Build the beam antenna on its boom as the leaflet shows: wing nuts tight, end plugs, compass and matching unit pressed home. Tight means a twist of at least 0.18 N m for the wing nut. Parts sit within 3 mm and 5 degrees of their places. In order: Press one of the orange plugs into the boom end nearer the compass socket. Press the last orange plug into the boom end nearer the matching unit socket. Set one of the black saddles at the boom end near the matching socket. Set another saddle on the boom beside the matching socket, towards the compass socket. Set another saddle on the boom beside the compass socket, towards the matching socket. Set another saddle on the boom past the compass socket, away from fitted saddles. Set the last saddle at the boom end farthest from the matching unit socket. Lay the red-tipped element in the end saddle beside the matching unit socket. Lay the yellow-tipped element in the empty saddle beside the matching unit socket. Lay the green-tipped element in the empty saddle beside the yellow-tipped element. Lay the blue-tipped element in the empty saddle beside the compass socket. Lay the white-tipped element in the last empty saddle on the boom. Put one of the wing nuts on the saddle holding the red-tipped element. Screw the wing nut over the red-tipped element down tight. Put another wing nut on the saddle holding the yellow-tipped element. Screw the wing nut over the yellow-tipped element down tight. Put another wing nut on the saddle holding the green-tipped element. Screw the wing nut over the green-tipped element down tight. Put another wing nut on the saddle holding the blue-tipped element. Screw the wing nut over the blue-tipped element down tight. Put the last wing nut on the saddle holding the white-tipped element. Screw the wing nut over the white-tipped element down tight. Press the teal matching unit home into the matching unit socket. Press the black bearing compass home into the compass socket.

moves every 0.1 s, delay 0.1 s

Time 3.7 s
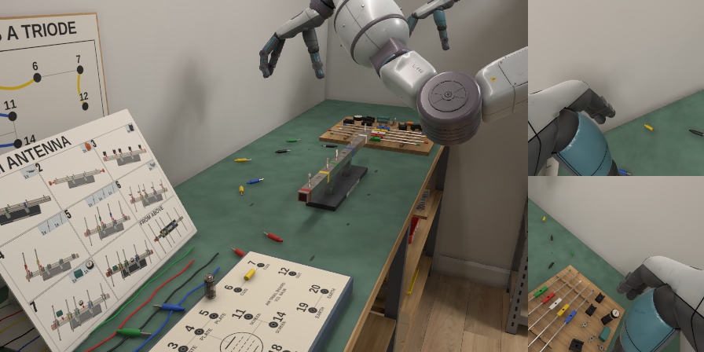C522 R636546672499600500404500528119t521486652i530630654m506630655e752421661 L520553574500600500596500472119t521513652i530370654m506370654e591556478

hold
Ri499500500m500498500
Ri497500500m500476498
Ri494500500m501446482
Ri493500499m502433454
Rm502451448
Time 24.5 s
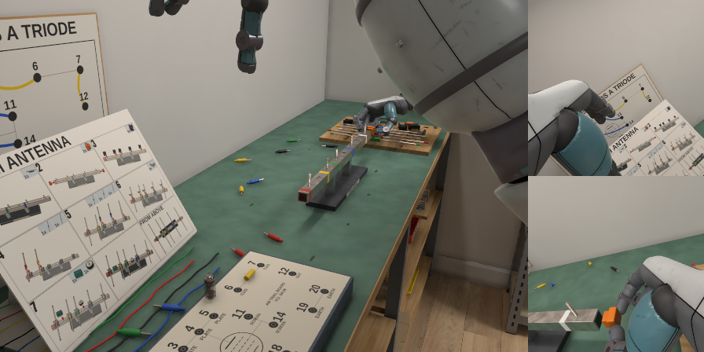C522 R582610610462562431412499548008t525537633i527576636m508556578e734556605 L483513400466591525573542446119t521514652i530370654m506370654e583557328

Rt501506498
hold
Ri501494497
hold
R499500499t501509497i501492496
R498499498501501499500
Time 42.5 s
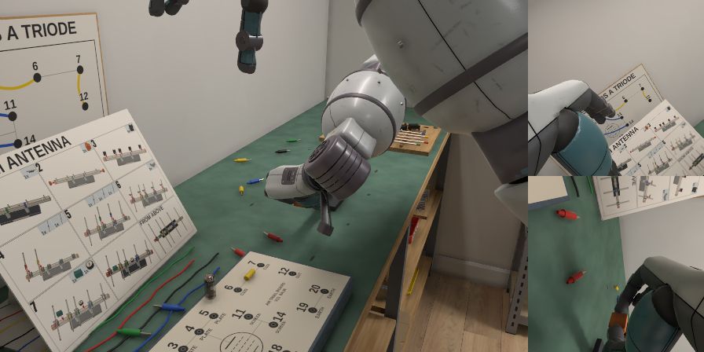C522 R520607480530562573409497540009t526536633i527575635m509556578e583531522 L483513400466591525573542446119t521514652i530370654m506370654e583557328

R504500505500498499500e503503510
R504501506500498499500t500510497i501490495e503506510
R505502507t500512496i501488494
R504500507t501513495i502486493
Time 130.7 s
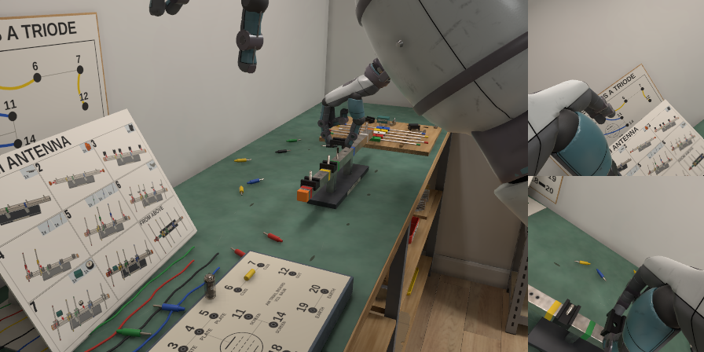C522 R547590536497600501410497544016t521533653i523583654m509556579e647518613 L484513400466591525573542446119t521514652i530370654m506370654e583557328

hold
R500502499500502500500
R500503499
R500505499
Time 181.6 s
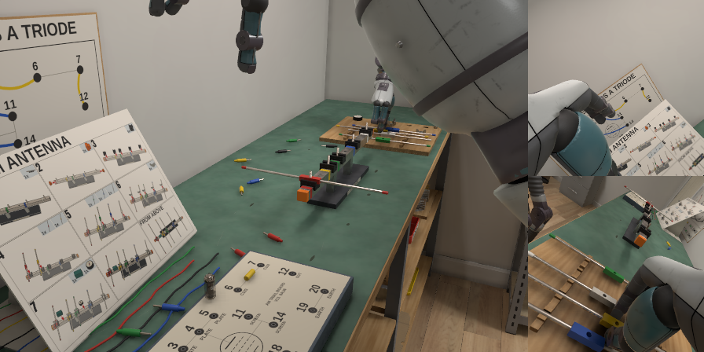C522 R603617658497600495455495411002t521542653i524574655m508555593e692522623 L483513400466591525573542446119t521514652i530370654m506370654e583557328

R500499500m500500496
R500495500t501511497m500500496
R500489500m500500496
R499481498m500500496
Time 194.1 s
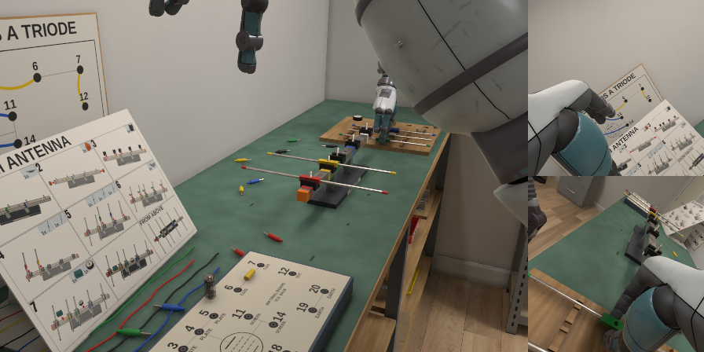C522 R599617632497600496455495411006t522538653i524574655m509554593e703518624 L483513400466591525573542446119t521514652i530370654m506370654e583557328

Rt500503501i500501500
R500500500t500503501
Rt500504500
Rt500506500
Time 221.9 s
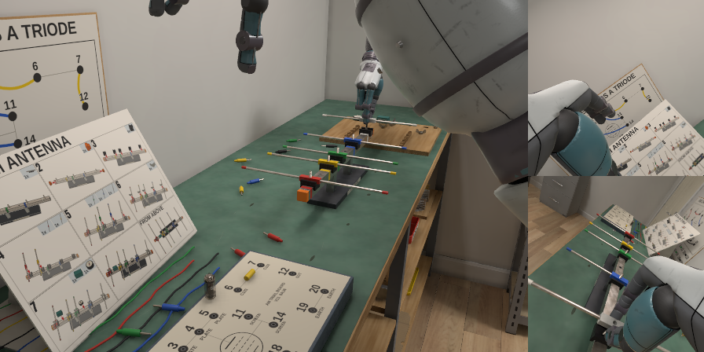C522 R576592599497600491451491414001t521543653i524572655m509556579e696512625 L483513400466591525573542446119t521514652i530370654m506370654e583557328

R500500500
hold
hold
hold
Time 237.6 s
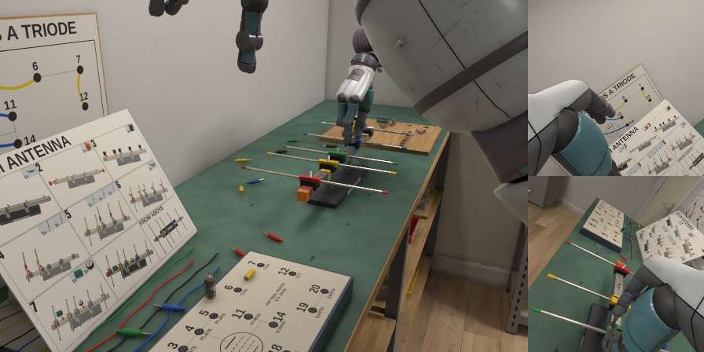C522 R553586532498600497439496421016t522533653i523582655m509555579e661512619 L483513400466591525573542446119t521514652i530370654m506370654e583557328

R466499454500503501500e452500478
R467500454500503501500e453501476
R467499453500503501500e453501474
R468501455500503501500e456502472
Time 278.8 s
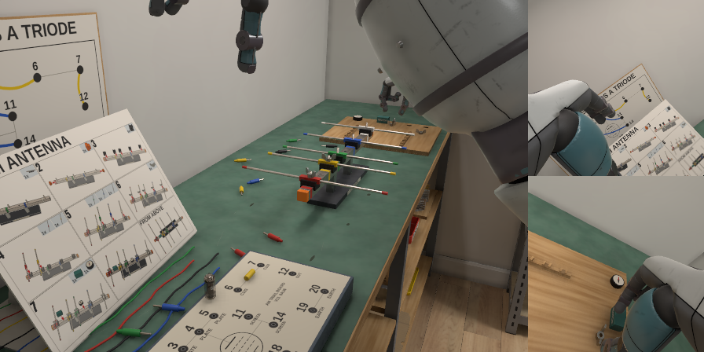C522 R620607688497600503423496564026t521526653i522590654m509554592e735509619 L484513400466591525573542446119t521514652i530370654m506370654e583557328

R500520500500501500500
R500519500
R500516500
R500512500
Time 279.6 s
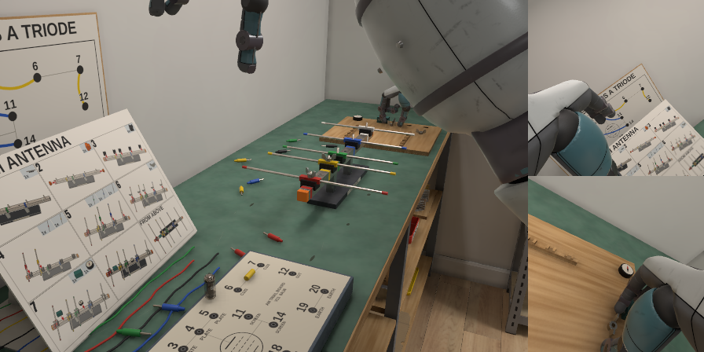C522 R620617688497600503424496565026t521526653i522590654m509554592e732512620 L484513400466591525573542446119t521514652i530370654m506370654e583557328

hold
Rt500502500i500499500
Rt500505500i500496500
hold
Rt500505500
Rt500504500i501496501
Rt500504500
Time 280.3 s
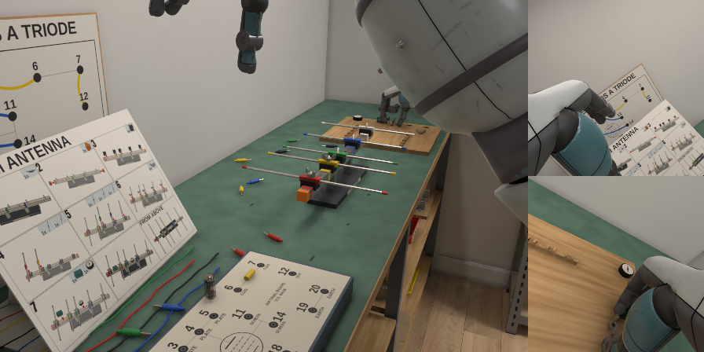C522 R620617688497600502424496565020t522530653i522587654m509554592e732512620 L484513400466591525573542446119t521514652i530370654m506370654e583557328

Rt500505500i501496500
Rt500501500
Rt500504499i500494499m500500499
Rt501509498i501490498m500500496
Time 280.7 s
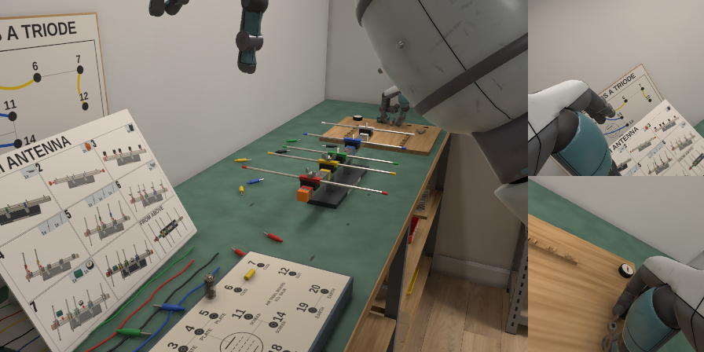C522 R620617688497600502424496565016t522533654i523584655m509554592e732512620 L484513400466591525573542446119t521514652i530370654m506370654e583557328

R500500500t501512497i502487497
R500496500m500500496
R499490500t501513497m500500496
R499481498500499500500i501488497m500500496
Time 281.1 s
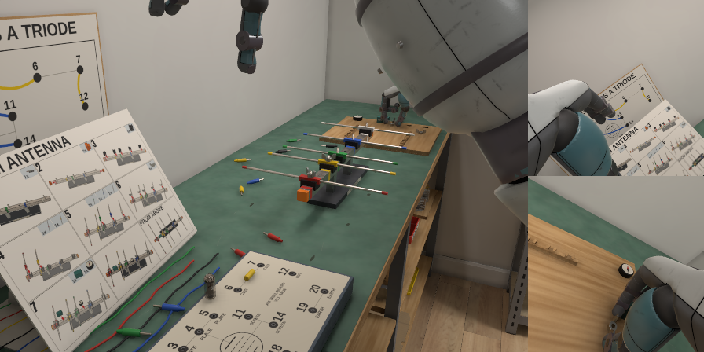C522 R620617688497600502424496565015t522533653i524582655m509554588e732512620 L483513400466591525573542446119t521514652i530370654m506370654e583557328

R497475493500497500500m500500496
R492471483500494500500
R487470471500491500500m500500496
R482469463500488500500
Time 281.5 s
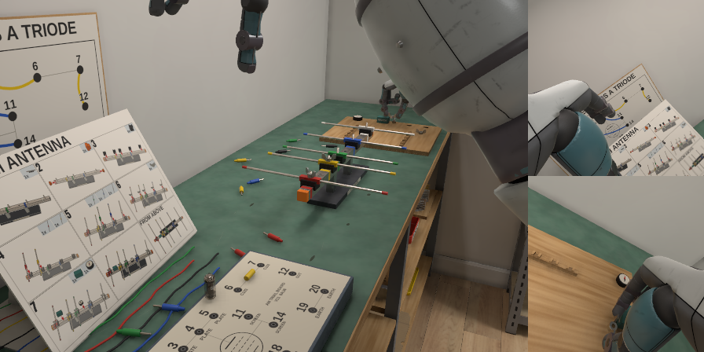C522 R618608684497600503421496562015t522533653i523582655m509554584e735509619 L484513400466591525573542446119t521514652i530370654m506370654e583557328

R480469459499486500500
R478469457499485500500m500501498
R479469457499485500500
R479470456499485500500
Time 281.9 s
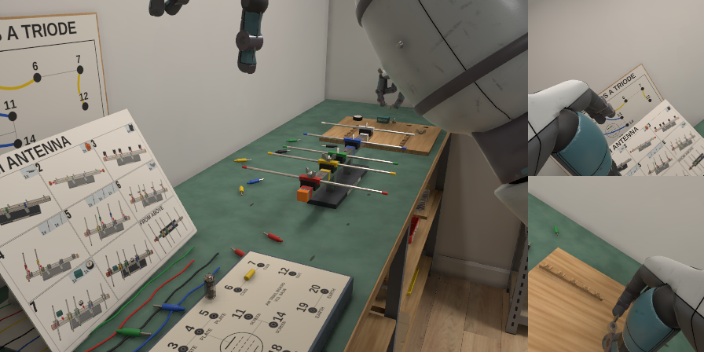C522 R610595668496600502411496546015t522533653i523582655m509555580e739506618 L483513400466591525573542446119t521514652i530370654m506370654e583557328

R478473455499485500500
R476481453499485500500
R476489451499485499500
R475496450499485500500
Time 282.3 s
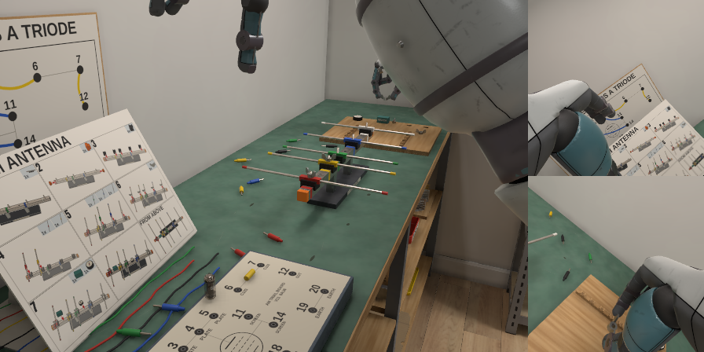C522 R601584650496600502404496526015t522533653i523582655m509555579e738505618 L484513400466591525573542446119t521514652i530370654m506370654e583557328

R474499449499485500500e481503506
R475500449499485500500
R474499448499485500500
R475501447499485500500
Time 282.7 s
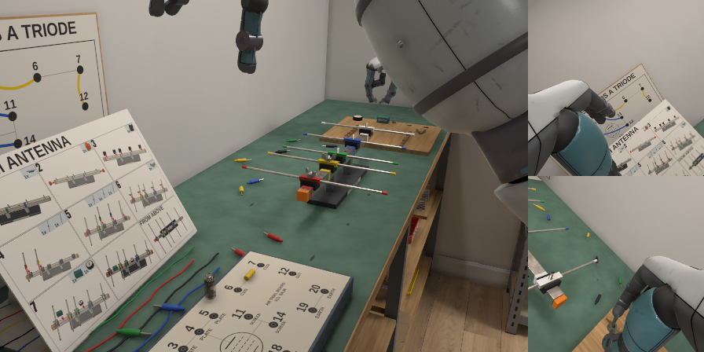C522 R591582629496600501400496505015t522533653i523582655m509555579e731507620 L483513401466591525573542446119t521514652i530370654m506370654e583557328

R474501448500485500500
R474499449500486500500
R475500449499486500500
R475500448499485500500e467506505
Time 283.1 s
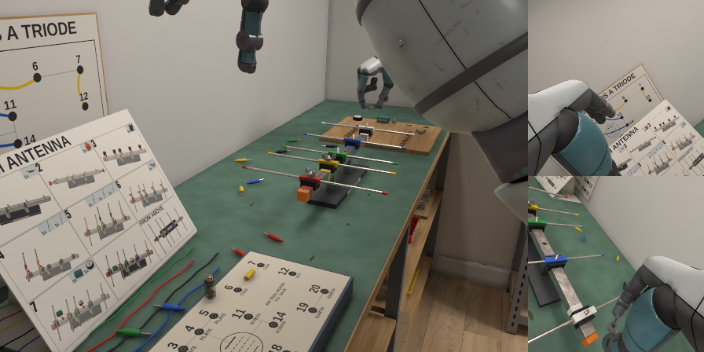C522 R580583607496600500401496484015t522533653i523582655m509555579e720511623 L484513400466591525573542446119t521514652i530370654m506370654e583557328

R475500448499485500500
R475499449500485500500
R475501449500486500500
R475501448499486500500
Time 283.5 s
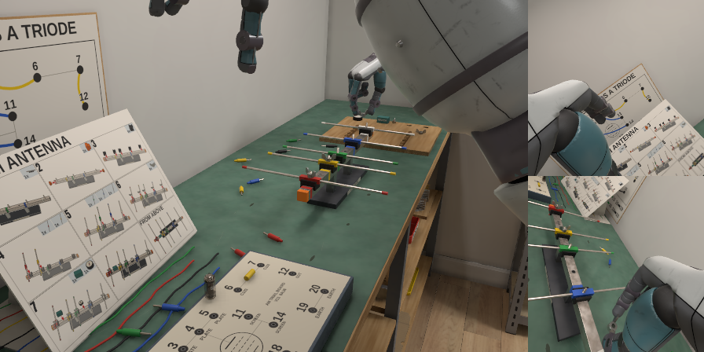C522 R570583585496600499407496464015t522533653i523582655m509555579e705514624 L483513400466591525573542446119t521514652i530370654m506370654e583557328

R475502448499485500500e455511497
R475502449500485500500e454509496
R474503449500486501500e454508494
R475505449499486500500e452511491
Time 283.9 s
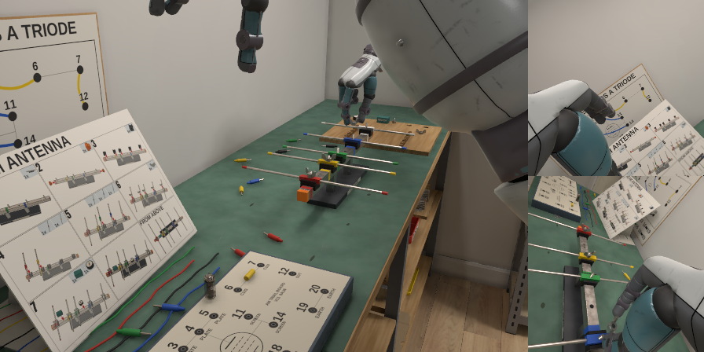C522 R559583564497600498417496445015t522533653i523582655m509555579e687519623 L484513400466591525573542446119t521514652i530370654m506370654e583557328

R476504450499486500500e452511489
R479507455500487500500e457511488
R482508464500490501500e465509489
R489508478500494501500
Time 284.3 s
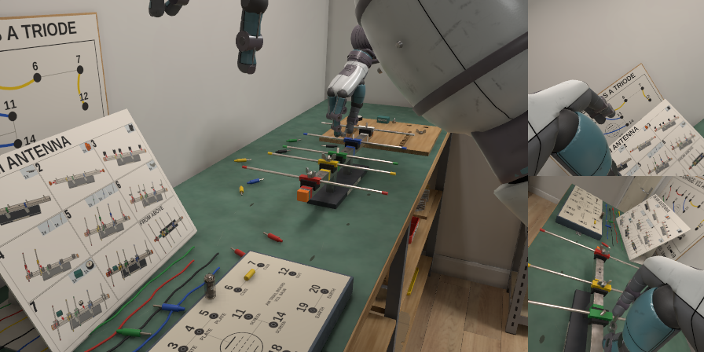C522 R550586543498600497429496430015t522533653i523582655m509555579e667523619 L483513400466591525573542446119t521514652i530370654m506370654e583557328

R496508490500497500500
R499504498
hold
hold
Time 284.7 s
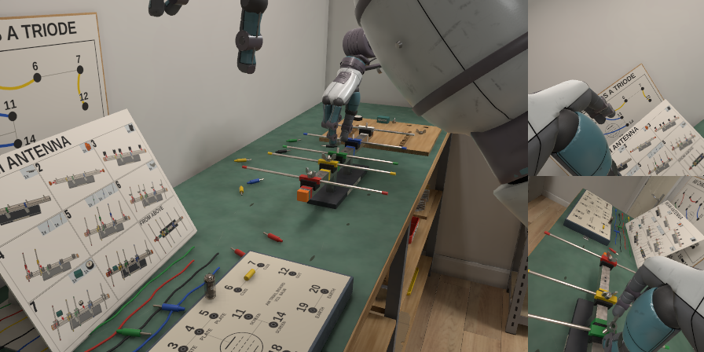C522 R546588537497600497433496425015t522533653i523582655m509555579e661525617 L483513400466591525573542446119t521514652i530370654m506370654e583557328

hold
hold
R500501499
R500502499
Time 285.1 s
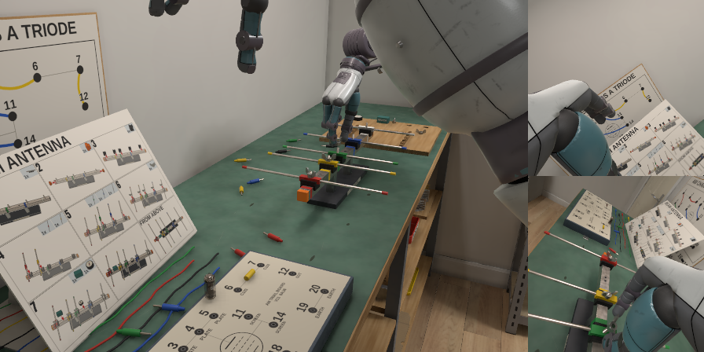C522 R546588537497600497433496426015t522533653i523582655m509555579e661525617 L483513400466591525573542446119t521514652i530370654m506370654e583557328

R500504499
R500505500500501500500
R500506500
R500506500
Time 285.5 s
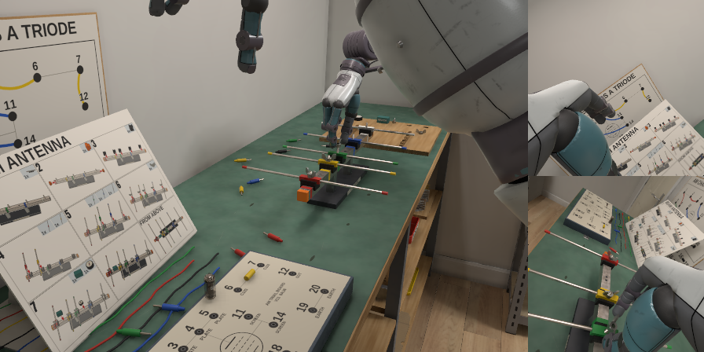C522 R546590537497600497433496426015t522533653i523582655m509555579e661526617 L483513400466591525573542446119t521514652i530370654m506370654e583557328

R500506500
R500506500
hold
hold
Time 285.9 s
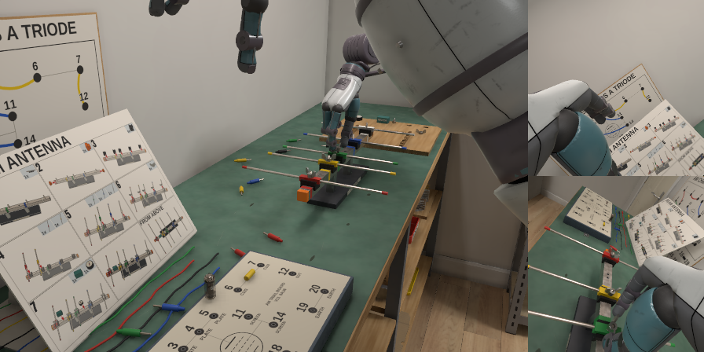C522 R546592537497600497433496426015t522533653i523582655m509555579e661527616 L483513400466591525573542446119t521514652i530370654m506370654e583557328

hold
Rt501512497m500501499
Rt501506499i501495499
Rt500499500i500501500m500499500
Rm500499501
hold
Rt500499500i500501500
Rt500499500
Rt500495500i499505500m500500501
Rt500494500i499505500m500499507
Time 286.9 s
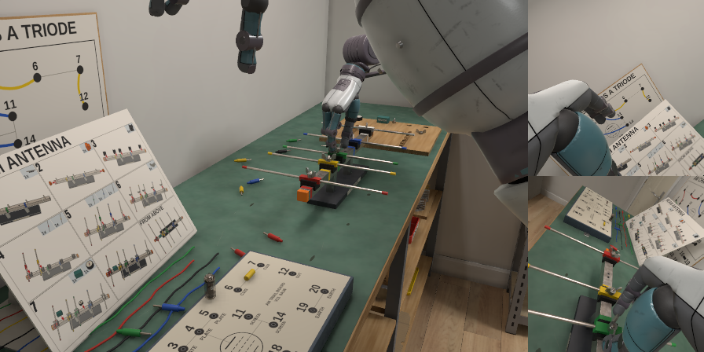C522 R546593537497600497433496426019t521531653i523585655m509555580e661527616 L483513400466591525573542446119t521514652i530370654m506370654e583557328

Rt500496500m500498509
Rt500499500m500499509
Rm500500506
hold
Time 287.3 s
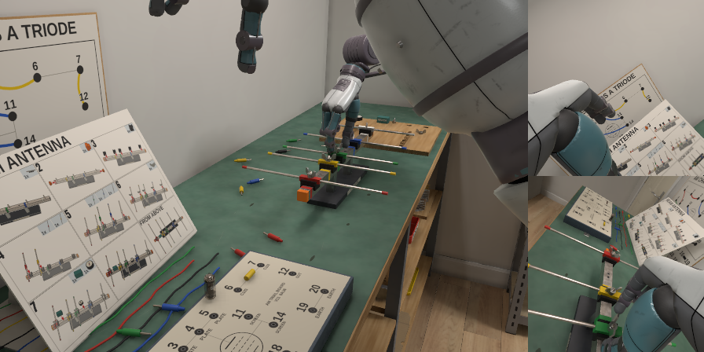C522 R546593537497600497433496426025t521526653i522590655m509553588e661527616 L483513400466591525573542446119t521514652i530370654m506370654e583557328

R507499501501500499500m500501502
R517499502502500498500m499501502
R511498505502500498500
R494499510
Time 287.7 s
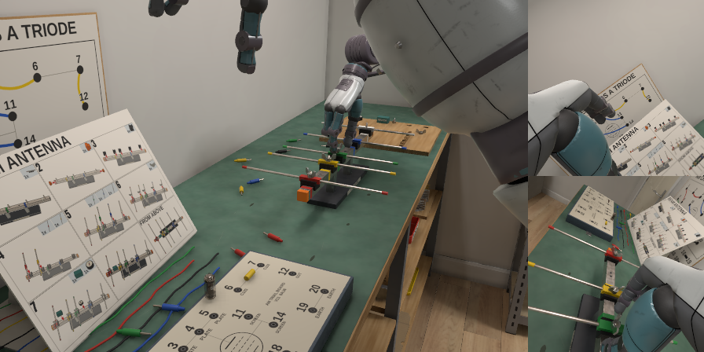C522 R549592537499600498433498426026t521526653i522591655m509554592e663527617 L483513400466591525573542446119t521514652i530370654m506370654e583557328

R486500517
R492501524i500498499
R505500523e514494505
R519500516
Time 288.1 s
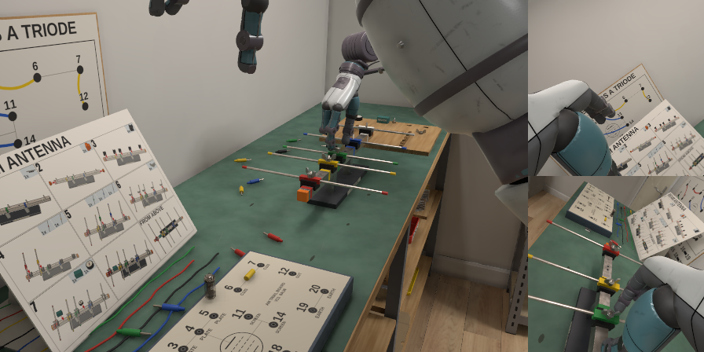C522 R547592543500600499433499426026t521526653i522591655m508555593e663526617 L483513400466591525573542446119t521514652i530370654m506370654e583557328

R524499503
R523501488i500496500
R511500478i500496500
R498501474
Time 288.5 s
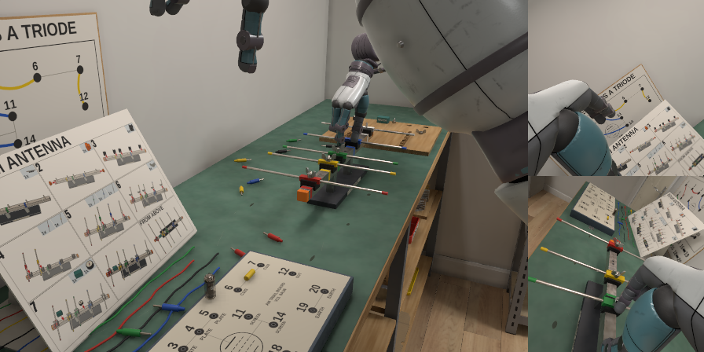C522 R555592546499600499432499426025t521526653i522589654m508555593e671525619 L484513401466591525573542446119t521514652i530370654m506370654e584557328

R484501481
R476501492i499503500
R477501507e483499495
R484500519i499505501
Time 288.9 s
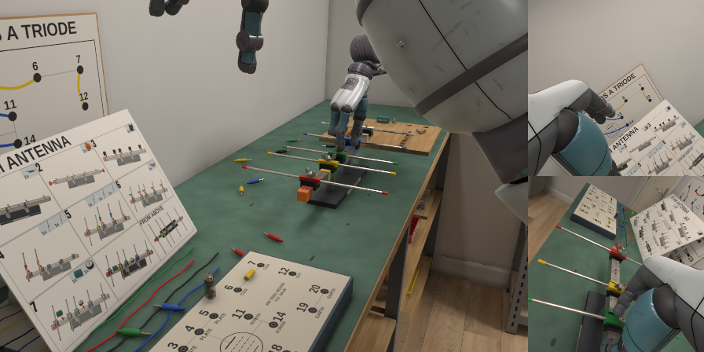C522 R551592538500600499433499426023t521526653i523585654m508555593e664527617 L484513400466591525573542446119t521514652i530370654m506370654e584557328

R497499524i499504501
R511500522
R521501512
R525500498
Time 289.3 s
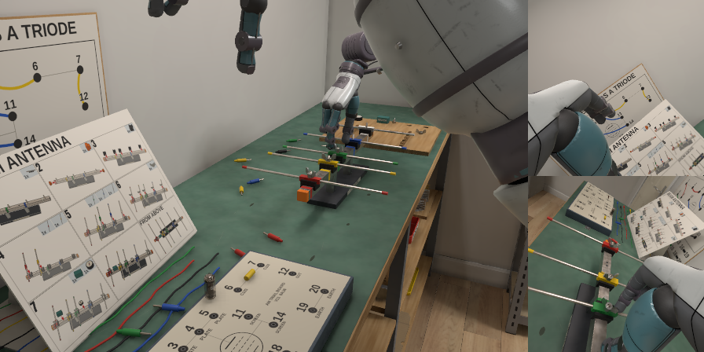C522 R549592546500600499433499426027t521526653i522593655m508555593e666526618 L483513400466591525573542446119t521514652i530370654m506370654e584557328

R519500485i500496499
R508501475i500496499e494499499
R493501476
R480501483
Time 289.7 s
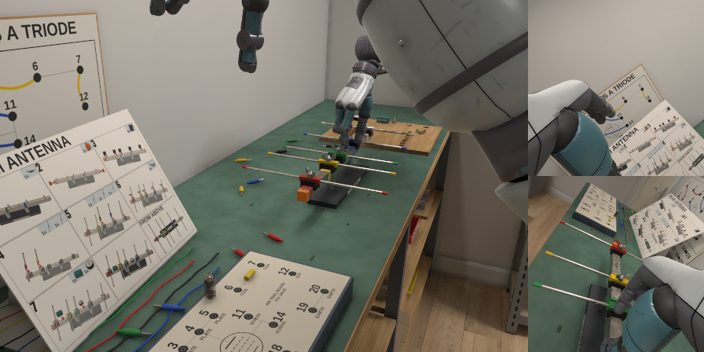C522 R556593543499600499432499426024t521526653i522588654m508555593e670525619 L484513401466591525573542446119t521514652i530370654m506370654e583557328

R476500496
R478500511i499503501
R489500522i499503501
R502500525i499502500
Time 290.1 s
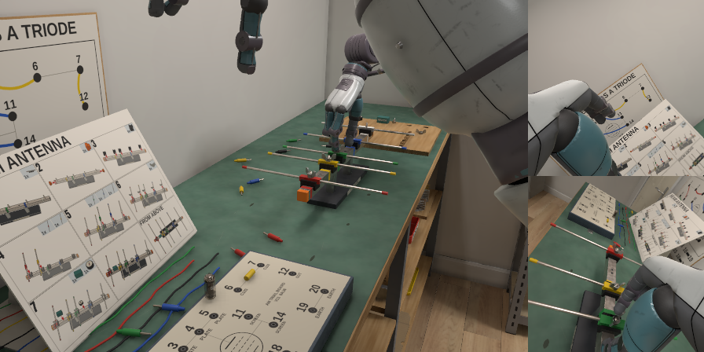C522 R547593541500600499433499426025t521526653i522589655m508555593e663526617 L483513400466591525573542446119t521514652i530370654m506370654e583557328

R515500519
R523500508e522494507
R523501492i500496499
R516500481
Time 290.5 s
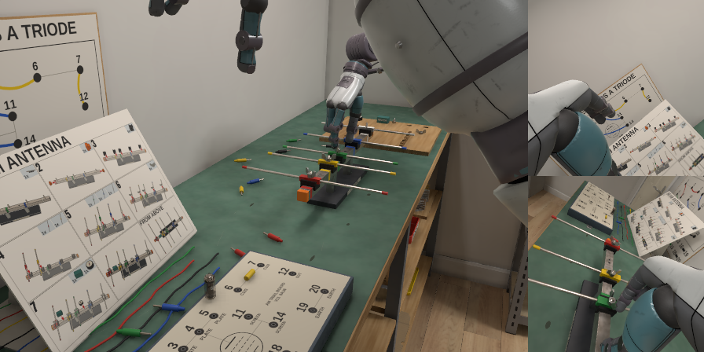C522 R553593547499600499432499426027t521526653i522593655m508555593e671525619 L483513401466591525573542446119t521514652i530370654m506370654e583557328

R503501475i500496500
R489501477
R479502487
R475501501i499503501
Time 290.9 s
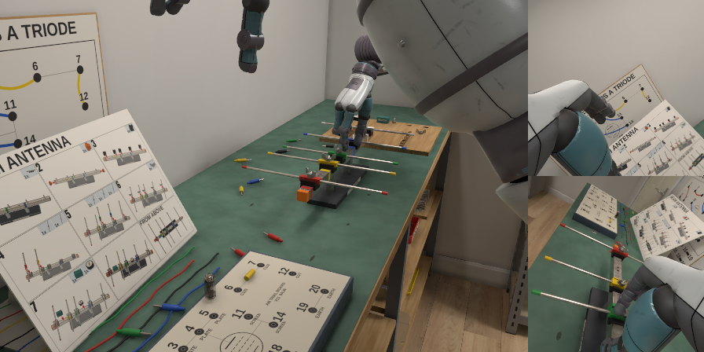C522 R554593540499600499432499426023t521526653i523585654m508555593e667526618 L484513401466591525573542446119t521514652i530370654m506370654e584557328

R481500514i499505501
R492500524i499504500e502495502
R506501523i499502500
R519500517i499499499
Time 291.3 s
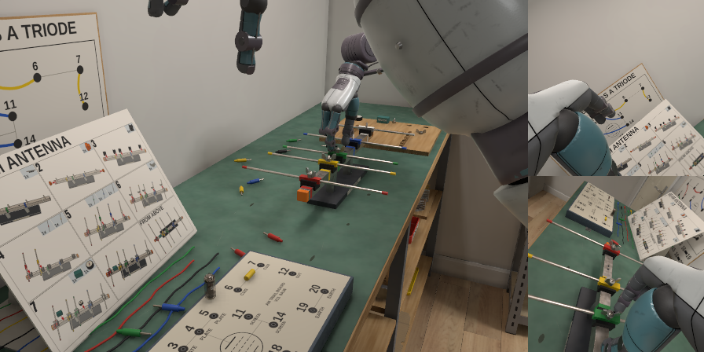C522 R547593544500600499433499426026t521526653i522592655m508555593e665526618 L483513400466591525573542446119t521514652i530370654m506370654e583557328

R524500503
R522500489i500496499
R510500478500495500500i500496499
R496501476500489499500i500497500
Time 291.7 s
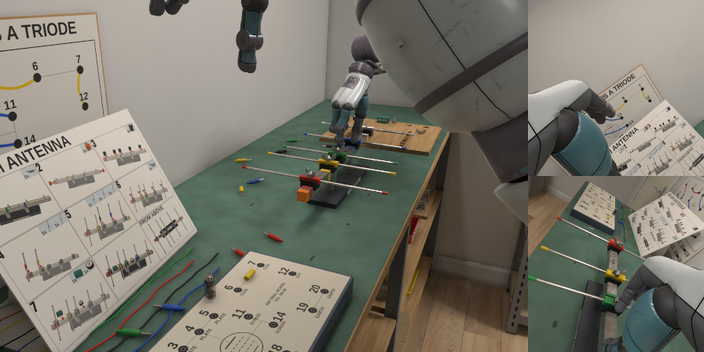C522 R555593546499600499432499426026t521526653i522591655m508555593e671525619 L484513401466591525573542446119t521514652i530370654m506370654e583557328

R481501483500484499500
R471501494500481499500
R474500501500484500500e468502489
R485500501i499503500
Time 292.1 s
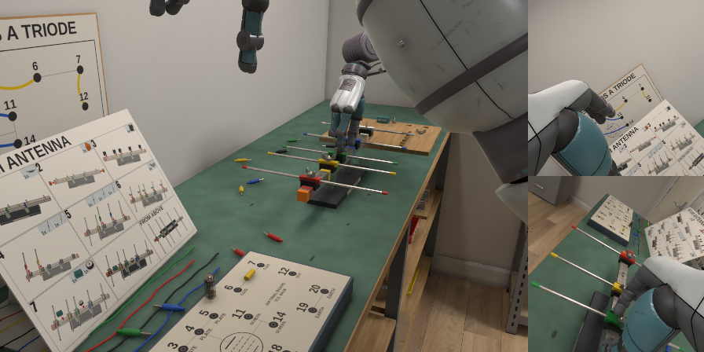C522 R550593539500600499448499414024t521526653i523586654m508555593e661528616 L484513400466591525573542446119t521514652i530370654m506370654e583557328

Ri499502500
Ri499502500
Rt500501500
R499500498t500505500
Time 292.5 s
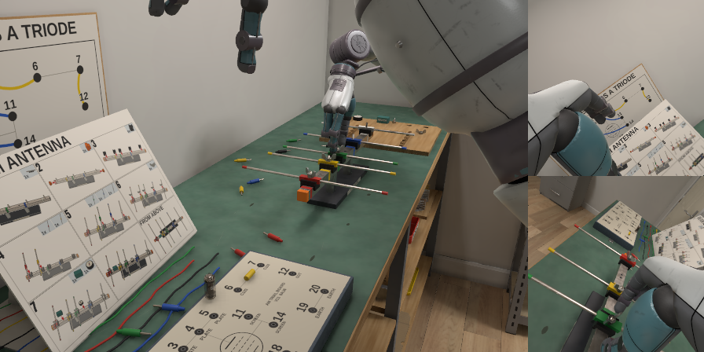C522 R547593540500600499454499411026t521526653i522591655m508555593e656528614 L484513400466591525573542446119t521514652i530370654m506370654e583557328

R499500493501500500500t500508500
R500500492t500510500
R500500495t500501500i500498500
Rt501507498i502489498m500500498
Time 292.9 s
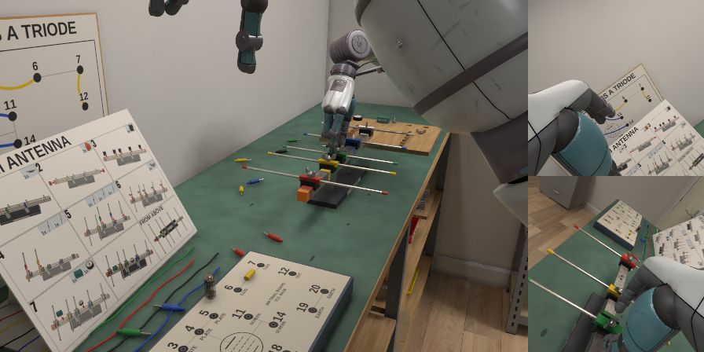C522 R546593538500600500454500411019t521534653i522591655m508555593e655528614 L483513400466591525573542446119t521514652i530370654m506370654e583557328

Rt500501500i500498500m501500500
Rt500503500i500498500m500500501
Ri500498501m500500501
R500500500500504500500t500503500i501492500
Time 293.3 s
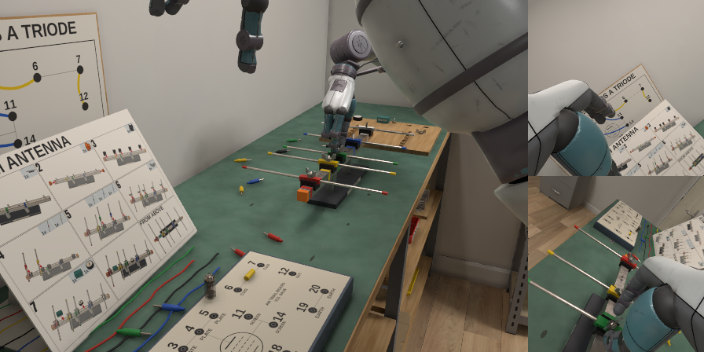C522 R546593537500600500454500411013t522537653i522587654m509554592e655528614 L484513400466591525573542446119t521514652i530370654m506370654e583557328

R500500500500511500500t500501500i501492500
R501500500500520500500t501514496i502488497m500500498
R501500500500528501500t499500500i500501500m500500501
R501500500500533501500t500503499i500495499m500499500e518504505
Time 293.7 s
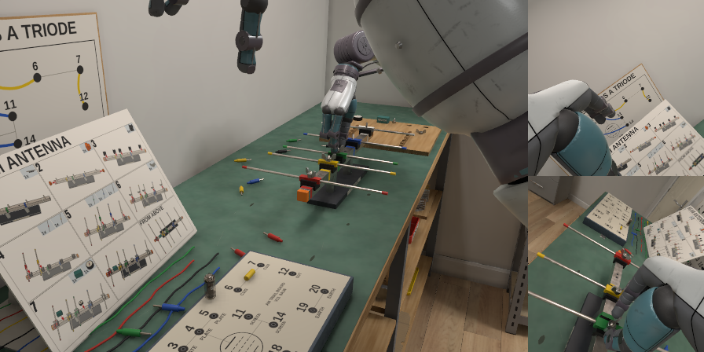C522 R546593537500600500441500419006t522541653i524579654m508554592e657527615 L483513400466591525573542446119t521514652i530370654m506370654e583557328

R501499500500535501500t502512496i502484495m500500498e517519500
R500500501500532501500t504527489i504472489m500499496
R500500501500524501500t505528489i505472488m500500496
R500500501500517501500t505519493i504481492m500500496
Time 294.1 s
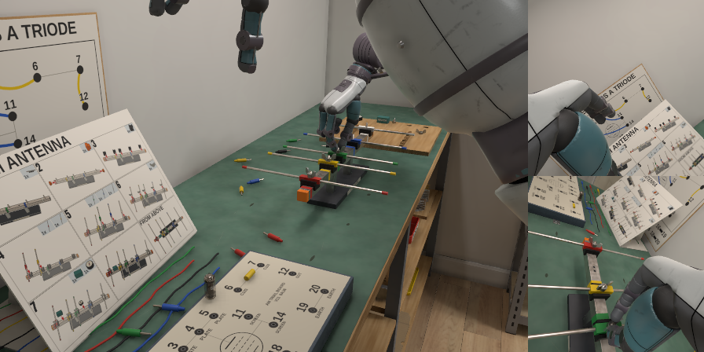C522 R547593537500600500411500454000t520550649i525568651m508554590e663532616 L484513400466591525573542446119t521514652i530370654m506370654e584557328

R500501502501514500500t505513495i503484494m500500496
R500502501501513500500t504509497i501489496m500500496
R501502500501513500500t502503499i498494498m500500496
R501503502500516500500t502494502i498501500m500500496
